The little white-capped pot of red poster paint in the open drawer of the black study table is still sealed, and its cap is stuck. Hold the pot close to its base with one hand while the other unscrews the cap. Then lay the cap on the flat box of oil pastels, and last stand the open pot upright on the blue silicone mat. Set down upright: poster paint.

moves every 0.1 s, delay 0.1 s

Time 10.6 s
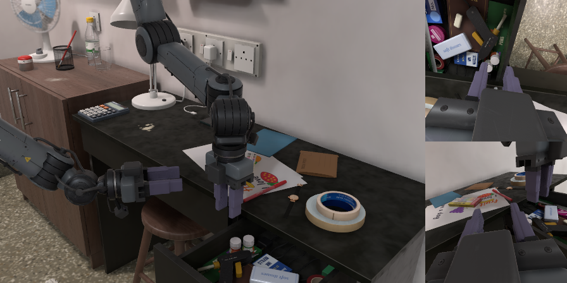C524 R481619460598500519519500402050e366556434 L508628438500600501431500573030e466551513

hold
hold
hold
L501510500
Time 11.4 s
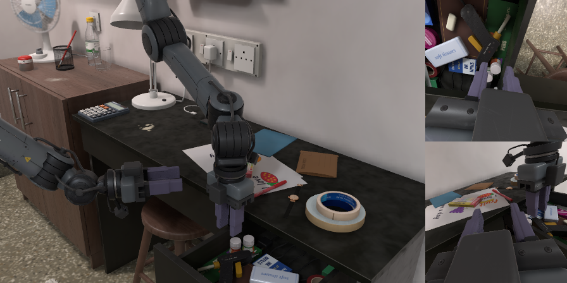C524 R481619460598500519519500402050e366556434 L509641438500600500431500573030e470549510

L501526501
L501517501
L501511504
L504506506
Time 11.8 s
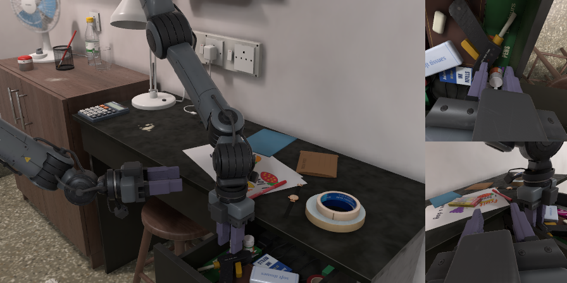C524 R481619460598500519519500402050e366556434 L510652439500600499431500573030e474545504

L507503508
L509501508
L508500508
L505500505
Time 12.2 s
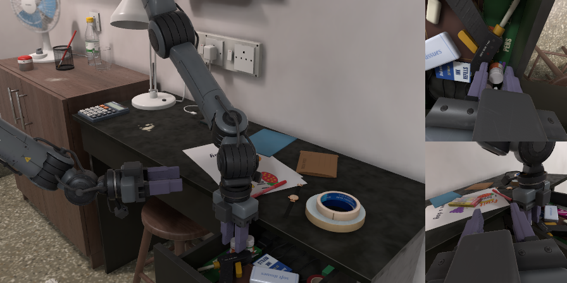C524 R481619460598500519519500402050e366556434 L513653442500600500431500573030e475545504

hold
hold
L500500500500500500470
hold
hold
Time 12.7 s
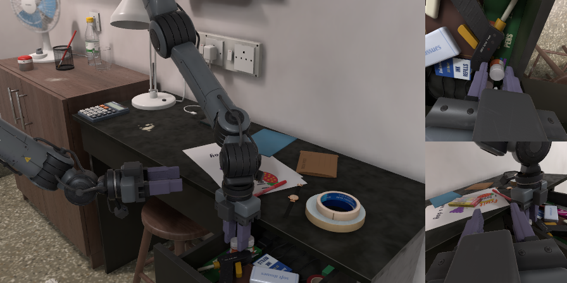C524 R481619460598500519519500402050e366556434 L514653443500600499431500573028e476545505

hold
hold
hold
L500495499
L499489499501500500500
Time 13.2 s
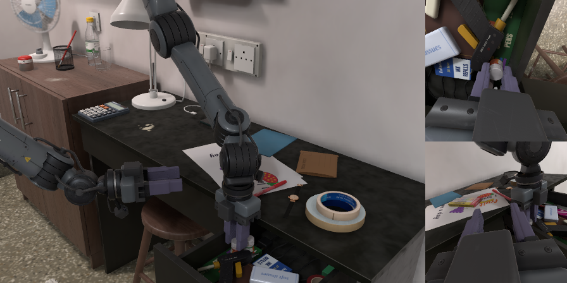C524 R481619460598500519519500402050e366556434 L514653443500600499431500573024e476545505

L499480499
L500472499
L500462499e487510517
L499456499e483509514
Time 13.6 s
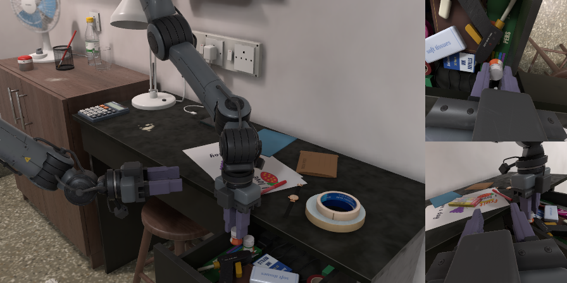C524 R481619460598500519519500402050e366556434 L514642442500600500431500573024e474548510

L496454501
L492455506500503500500
L485463515500514500500
L477472524501526501500
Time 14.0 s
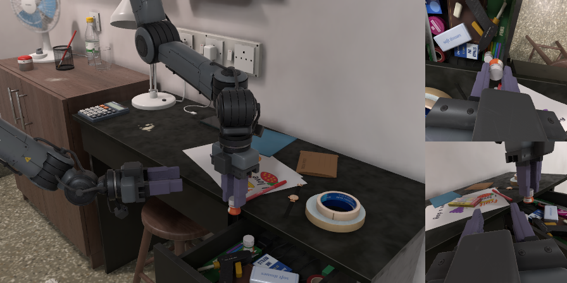C524 R482619460598500519519500402050e366556434 L511622444501600500435501576024e465552516

L472481531501532501500
L470488533500531500500
L473492530500527500500
L477494524501523501500
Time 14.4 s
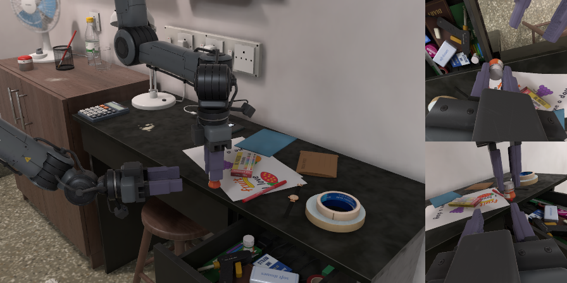C524 R481619460598500519519500402050e366556434 L499615457501600500473501596024e450555524

L484496516501516501500
L490498509500510501500
L496499505
L499499501500501500500
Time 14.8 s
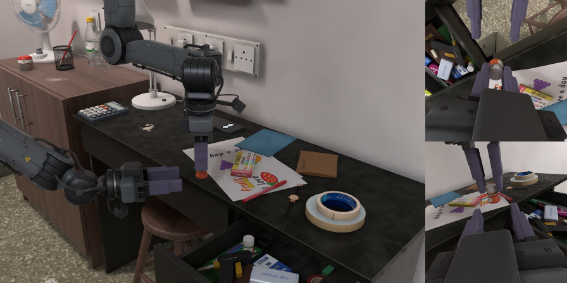C524 R481619460598500519519500402050e366556434 L493613464500600500495500600024e440556526

L500500500
hold
hold
R510499504
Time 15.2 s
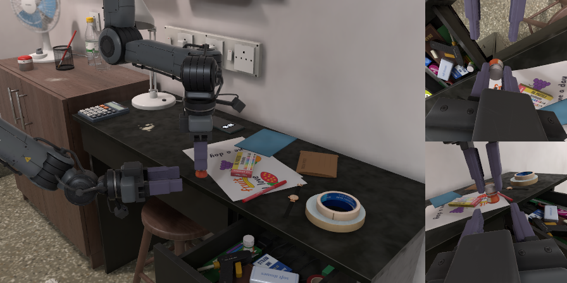C524 R481619460598500519519500402050e366556434 L493613464500600500495500600024e440556527

R522497508
R531496510
R532498508
R523500505
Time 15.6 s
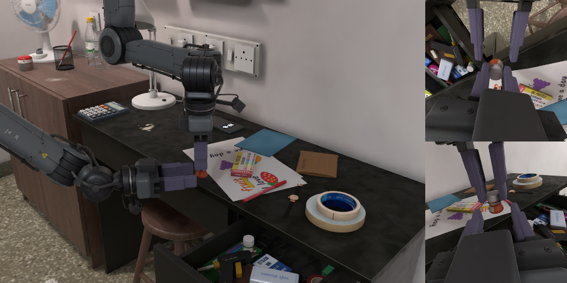C524 R491618464598500519519500402050e373555437 L493613464500600500495500600024e440556527

R514500502
R506500501
hold
hold
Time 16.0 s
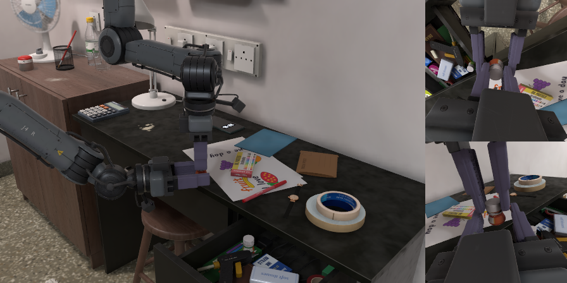C524 R497618465598500519519500402050e381554440 L493613464500600500495500600024e440556527

R499501500500500500460
R499501500500500500460
R500500500500500500460
R500499500500500500460
R500500500500500500469
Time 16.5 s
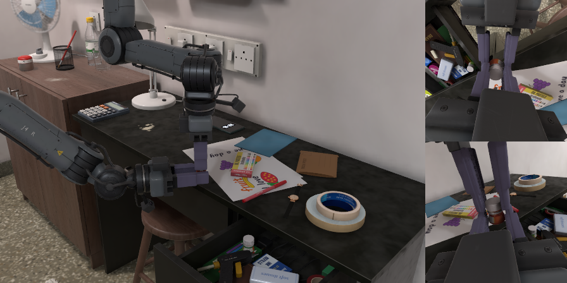C524 R497618465598500519519500402028e381554440 L493613464500600500495500600024e440556527

hold
hold
hold
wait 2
L500500499500492500500
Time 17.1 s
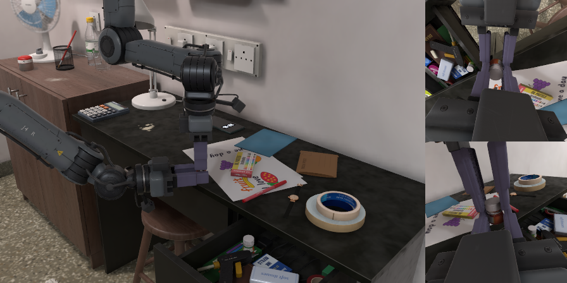C524 R497618465598500519519500402027e381554440 L493613464500600500495500600024e440556526

L500500499500481500500
L500500499500471500500
L500500499500463500500
L500499499499456500500
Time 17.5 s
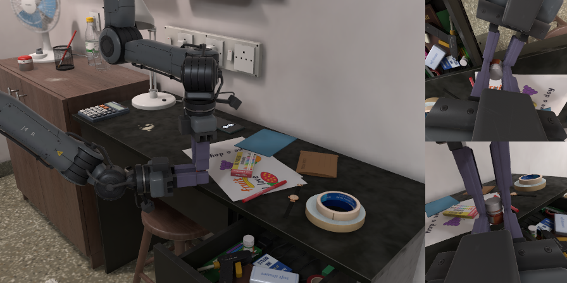C524 R497618464598500519519500402027e381554440 L493613464500600501463499593024e440556528

L500499500499452500500
L500500500500450500500
L500500499500450500500
L501499499500450500500
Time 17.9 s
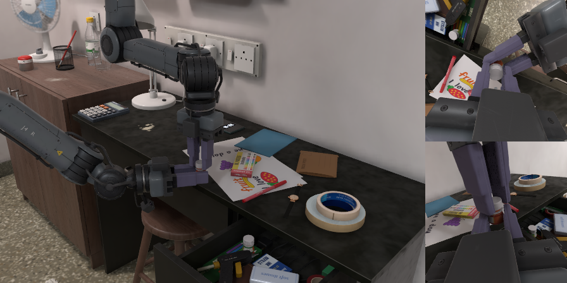C524 R496618465598500519519500402027e381554440 L493613464500600500410500544024e439556532

L500499500500450500500
L500499500499450500500
L500500500499450500500
L500500499500450500500
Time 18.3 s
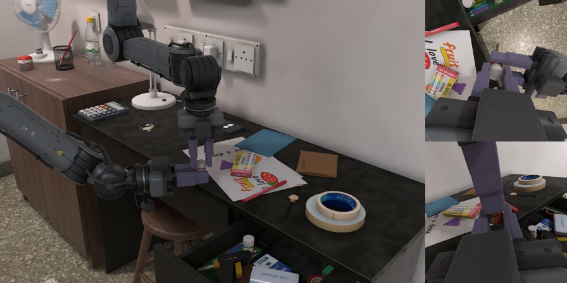C524 R496618465598500519519500402027e381554440 L493613464500600500408500461024e440556537

L500499499500449500500
L500499500499449500500
L500499500499450500500
L500499500500450501500
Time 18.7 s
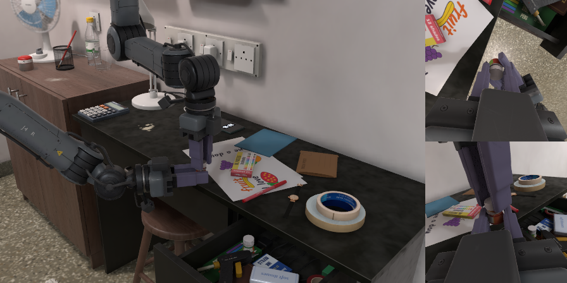C524 R496618465598500519519500402027e381554440 L494612464501600500461500408024e442556539

L500499500499450501500
L500499500499450500500
L499499500500450500500
L499499500500450500500
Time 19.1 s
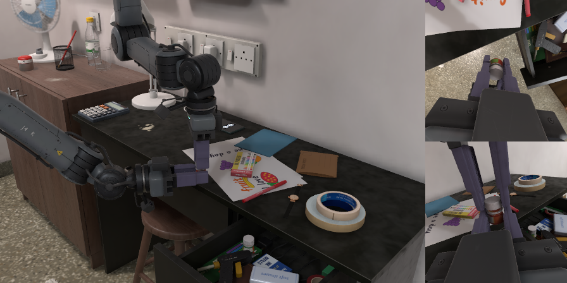C524 R496618465598500519519500402027e381554440 L494612464501600500527500404024e444556539

L500499499499450500500
L499500500499450500500
L499499500499450500500
L499499499500449500500
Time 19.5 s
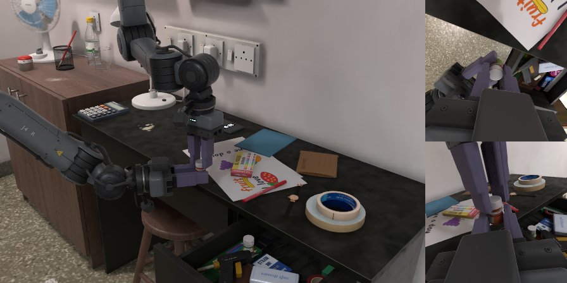C524 R496618465598500519519500402027e381554440 L493612464501600500586499449024e448556538

L499499499500449500500
L499499499499450500500
L499499499499453501500
L500496500500471501500
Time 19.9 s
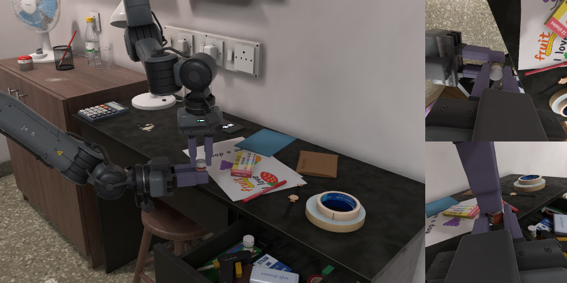C524 R497618464598500519519500402027e381554440 L493612464501600500597499523024e453555536

L500494500
L500496500500499500500
L500499500
hold
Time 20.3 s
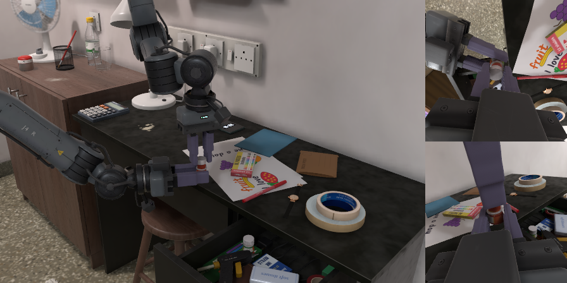C524 R497618465598500519519500402027e381554440 L493610464500600500592500539024e457555536

hold
hold
hold
L501493502
L504487506500502500500
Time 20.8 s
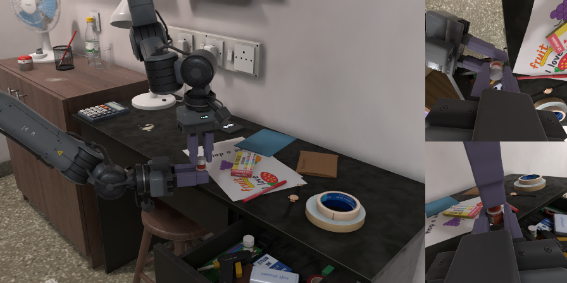C524 R497618465598500519519500402027e381554440 L493610464500600500592500539024e457555536

L512490514500509500500
L518496522500518500500
L523500532500525500500
L529501538500529500500
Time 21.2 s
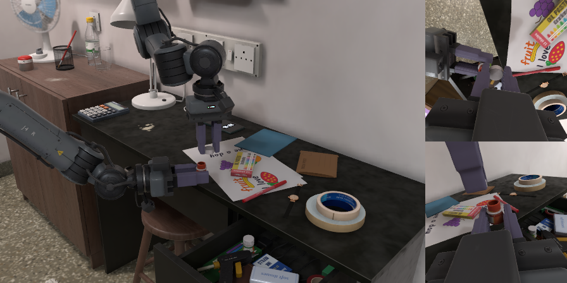C524 R497618465598500519519500402027e381554440 L499606472500600500598500521024e459554542

L531502540500530500500
L529503537500530499500
L525506532501530499500
L522510528501529500500
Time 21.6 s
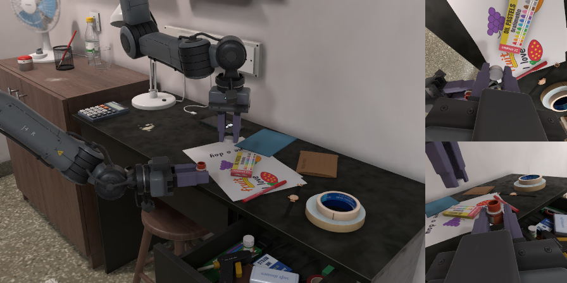C524 R497618465598500519519500402027e381554440 L513608490500600500595500470024e448555544

L520518525500523500500
L518525523500516499500
L514532517500508499500
L510536512
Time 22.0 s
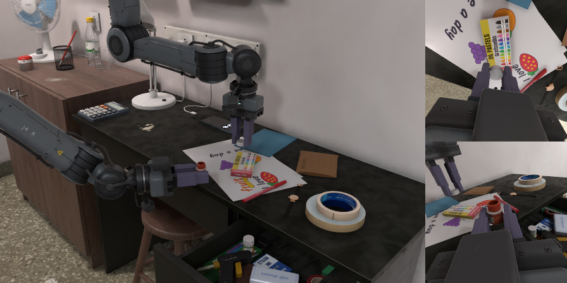C524 R497618465598500519519500402027e381554440 L520616499500600500585500447024e443556538

L505531505
L502523502
L501514500
L500507500
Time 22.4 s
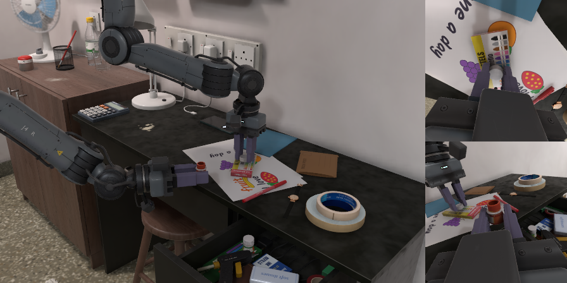C524 R497618465598500519519500402027e381554440 L522629502500600500585500447024e440556526

hold
L500501499
hold
hold
L500501500500500500513
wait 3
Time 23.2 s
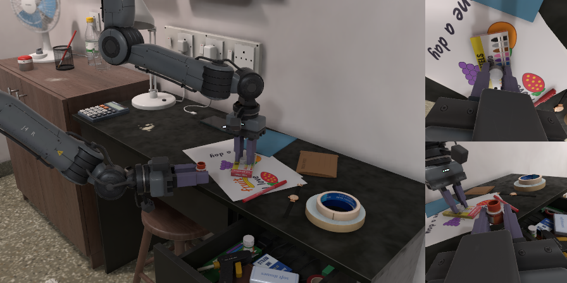C524 R497618465598500519519500402027e381554440 L522629502500600500585500447024e440556526

hold
hold
L500498499
L501489500
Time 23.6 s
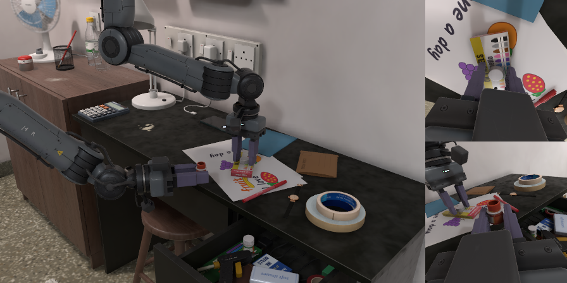C524 R497618465598500519519500402027e381554440 L522630502500600500585500447037e440556526

L500477500500500501500
L499465498
L495458493
L487458483
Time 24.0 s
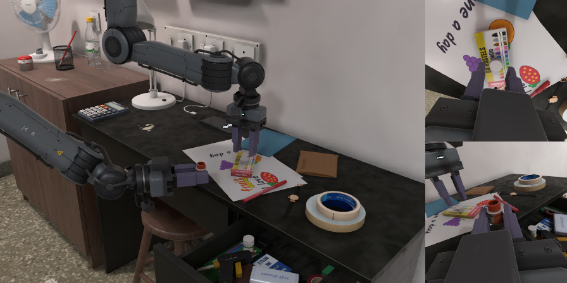C524 R497618465598500519519500402027e381554440 L522620501500600500585500447037e442556533

L479464474
L473477466
L469488460
L467495457
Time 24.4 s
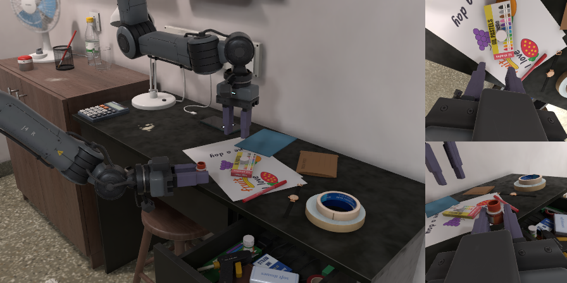C524 R497618465598500519519500402027e381554440 L514605491500600500585500447037e448555546

L468500457
L468504457
L470508460
L479515472
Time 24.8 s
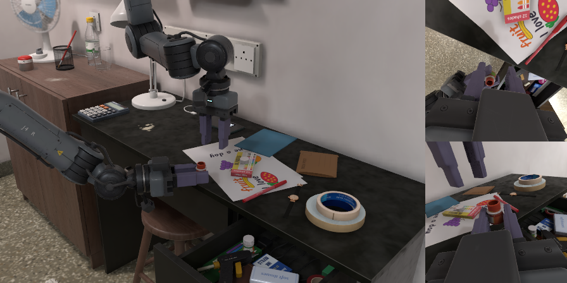C524 R497618465598500519519500402027e381554440 L500605472500600500585500447037e453555543

L488521485
L495518495
L499511499
L501505500
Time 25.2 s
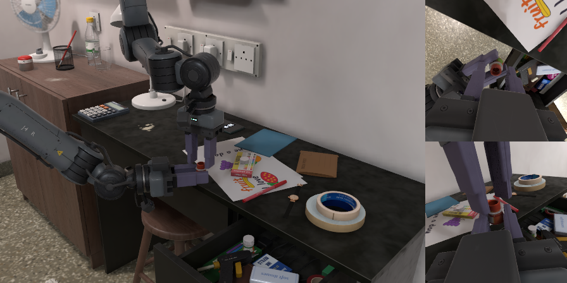C524 R497618465598500519519500402027e381554440 L493612464499600500585501447037e449556537

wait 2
L500500501500500500477
hold
L500500500
hold
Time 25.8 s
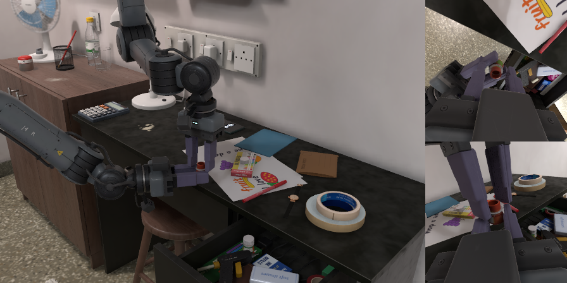C524 R497618465598500519519500402027e381554440 L493614464500600500585500447037e448556536

hold
hold
hold
L500500500500500500493
hold
L500500500500500500504
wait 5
R500500500500500500528
hold
hold
hold
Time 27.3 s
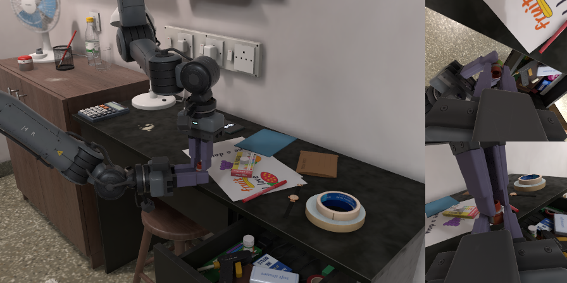C524 R497618465598500519519500402027e381554440 L493614464500600500585500447019e448556536

hold
hold
hold
hold
R496499499
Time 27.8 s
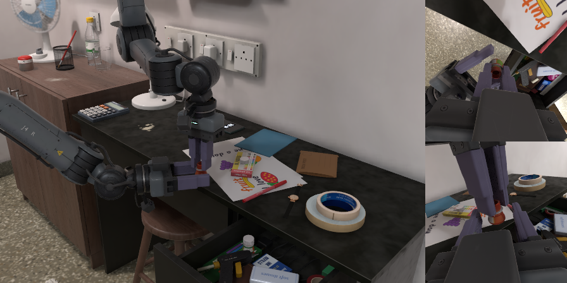C524 R497618465598500519519500402055e381554440 L493614464500600500585500447019e448556536

R490498498
R481498496 L501499502
R473497495 L504499507
R466496494 L509499514
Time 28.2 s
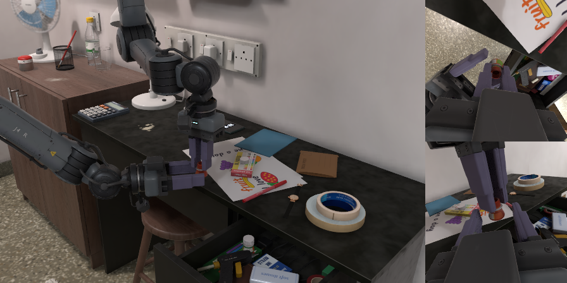C524 R492617464598500519519500402055e376555438 L494613464500600500585500447019e448556536

R463495493 L512498521
R465495493 L517497528
R470495495 L522496535500500499500
R478496497 L526496540
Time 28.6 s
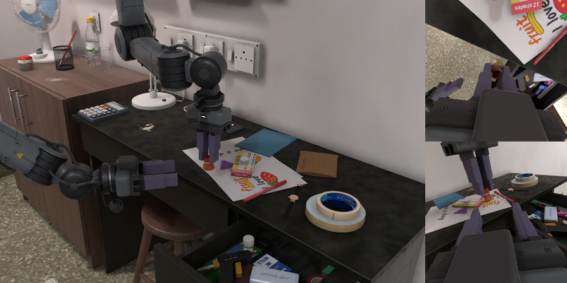C524 R477615461598500519519500402055e359555432 L499613473499600500585500447019e446556540

R485498498 L527496542
R492499498 L528496543
L528496543
L528495543
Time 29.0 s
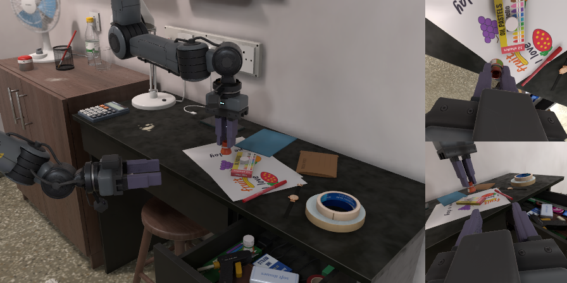C524 R470614460598500519519500402055e352554429 L510611491500600500585500447019e442555544

L527495543
L527497544
L527499544
R500500500 L527504542
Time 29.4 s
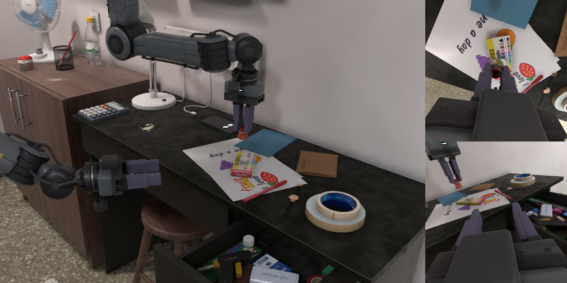C524 R470614459598500519519500402055e352554429 L522609511500600500585500447019e441555542

L526513540
L521523532
L514531522
L508530512
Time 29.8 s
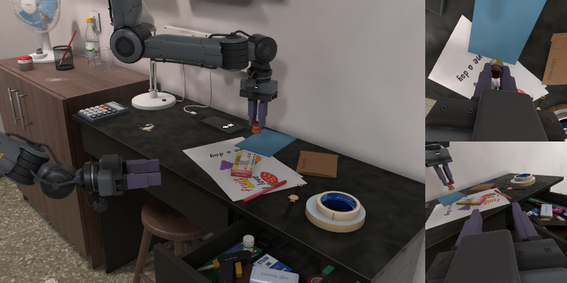C524 R470614460598500519519500402055e352554429 L533614528500600499585500447019e446556535

L503524504
L502516501
L500510500
L500504500
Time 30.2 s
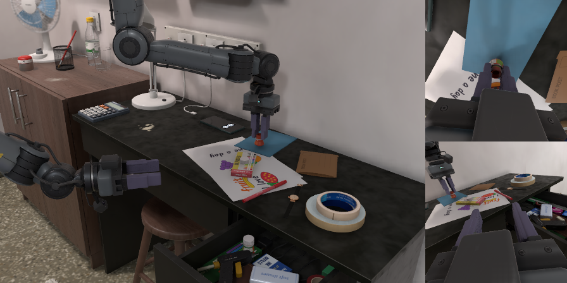C524 R470614459598500519519500402055e352554429 L535625531500600500585500447019e448556528

hold
hold
L500500500500500500531
hold
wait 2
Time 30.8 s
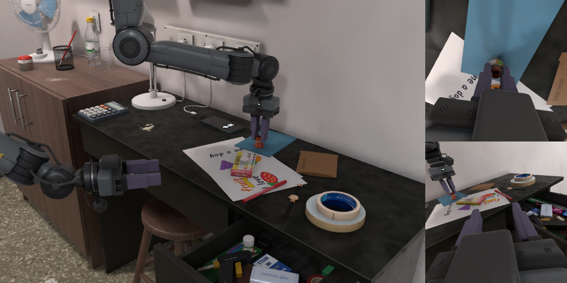C524 R470614459598500519519500402055e352554429 L535626531500600500585500447019e448556528

hold
hold
hold
hold
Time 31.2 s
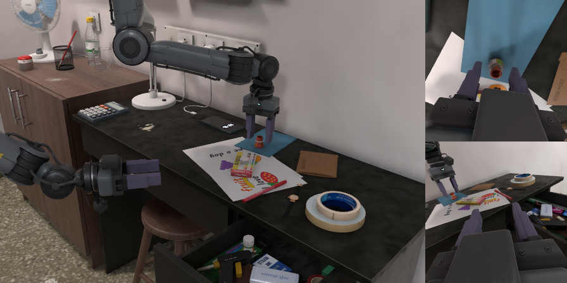C524 R470614459598500519519500402055e352554429 L535626531500600500585500447050e448556528

L500498500
L501491499
L501481499
L501470500
L500463501
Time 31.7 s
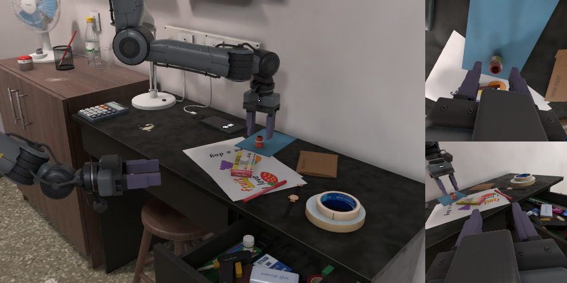C524 R470614459598500519519500402055e352554429 L535622531500600500585500447050e448556530

L500458500
L500458500
L500467500
L500478500
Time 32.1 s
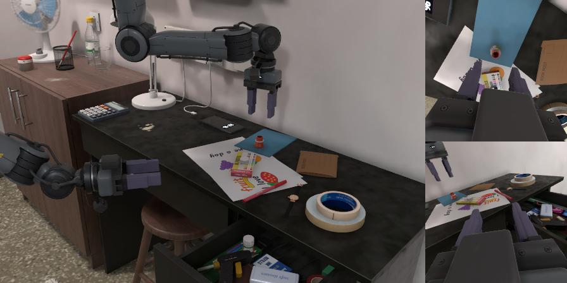C524 R470614460598500519519500402055e352554429 L535605531501600500585499447050e448555541

L500489499
hold
L500500500
hold
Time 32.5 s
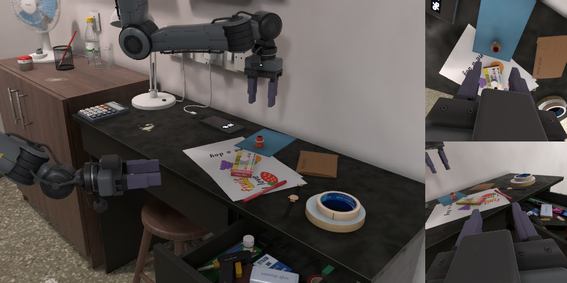C524 R470614459598500519519500402055e352554429 L535598531500600500585500447050e450555545

hold
hold
hold
hold
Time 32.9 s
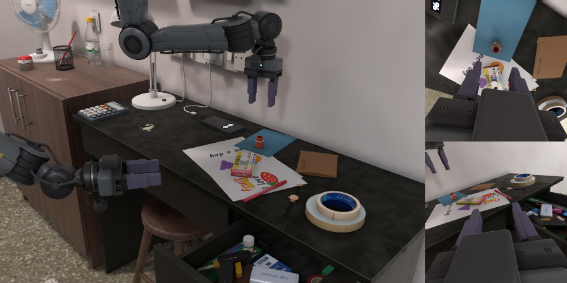C524 R470614459598500519519500402055e352554429 L535598531500600500585500447050e449555545

hold
hold
hold
hold
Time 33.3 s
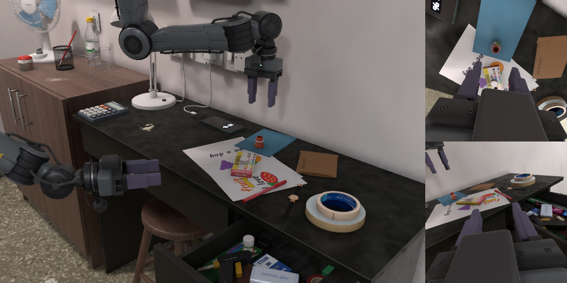C524 R470614459598500519519500402055e352554429 L535598531500600500585500447050e449555545

done
